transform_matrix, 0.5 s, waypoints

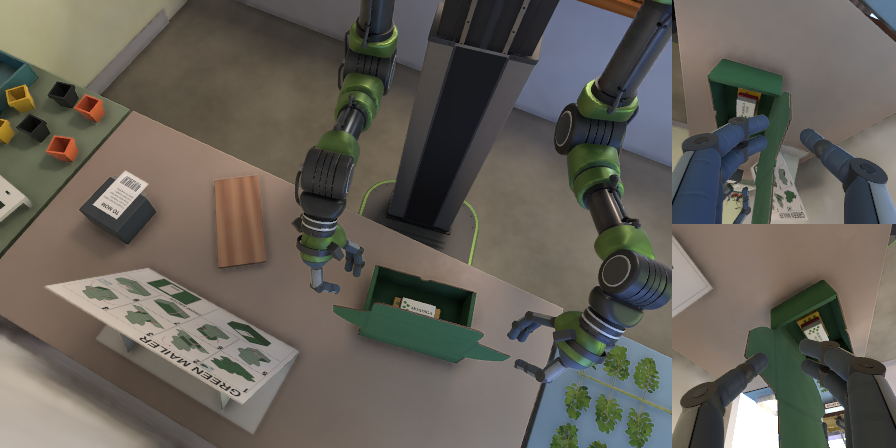R 525 -147 1077, 12 39 -91, -91 41 6, 32, tips 0 -25 146, 12 24 147, -12 24 147. L 559 198 1081, 11 -45 -88, 97 23 0, 32, tips 0 25 146, 12 -24 146, -12 -24 146. Base. Camera 820 -75 1936, -42 -13 -90, -30 95 1
right matrix: -0.397 -0.910 0.116 0.525 -0.826 0.410 0.387 -0.147 -0.400 0.058 -0.915 1.077; gripper: 0.032; thumb: 0.000 -0.025 0.146; index: 0.012 0.024 0.147; middle: -0.012 0.024 0.147
left matrix: -0.201 0.973 0.109 0.559 0.861 0.229 -0.453 0.198 -0.466 0.003 -0.885 1.081; gripper: 0.032; thumb: 0.000 0.025 0.146; index: 0.012 -0.024 0.146; middle: -0.012 -0.024 0.146
base: 0.000 0.000 0.000

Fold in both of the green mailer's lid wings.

right matrix: -0.176 -0.980 0.092 0.566 -0.870 0.198 0.452 -0.161 -0.461 0.000 -0.887 1.081
left matrix: -0.201 0.973 0.109 0.560 0.861 0.229 -0.454 0.198 -0.466 0.003 -0.885 1.080; index: 0.012 -0.024 0.147; middle: -0.012 -0.024 0.147
